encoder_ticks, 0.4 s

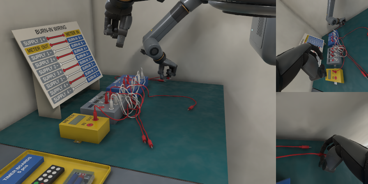R joints 79 67 -121 75 -92 80 -23, 451 -471 36, -1 -11 -99, -67 -74 9, 0, tips 16 34 107, 25 54 109, 6 45 64, -13 42 57. L joints 52 81 -44 136 82 -51 6, 502 108 304, 17 -1 -99, -47 88 -9, 7, tips 17 -30 108, 25 -63 109, 6 -44 75, -13 -40 66. Torso joints 702. Base. Camera 252 762 424, 26 -90 -35, -96 -28 0
2947,2813,676,2900,1004,2963,1790,0,16,34,107,25,54,109,6,45,64,-13,42,57,2639,2975,1546,3591,2978,1462,2112,7,17,-30,108,25,-63,109,6,-44,75,-13,-40,66,702,0,0,2048

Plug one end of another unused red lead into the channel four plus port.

2932,2840,707,2921,1110,3015,1927,0,19,45,102,24,43,102,6,45,64,-13,42,57,2639,2975,1545,3591,2978,1462,2112,7,17,-30,108,26,-63,109,6,-44,75,-13,-41,66,702,0,0,2048
